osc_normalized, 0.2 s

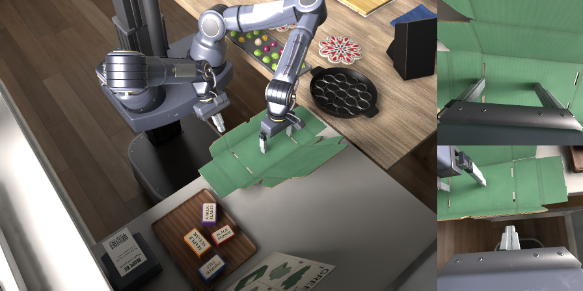R 347 0 48, 43 7 -90, 0 -100 -8, 0. L 492 131 16, 11 0 -99, 0 -100 0, 110. Base. Camera 957 -466 1034, -46 34 -82, 61 79 -1

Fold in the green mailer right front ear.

[-0.010, -0.081, -0.020, 0.162, 0.159, 0.041, 1.00, 0.000, 0.000, 0.000, 0.000, 0.000, 0.000, -1.00, 0.000, 0.000, 0.000]
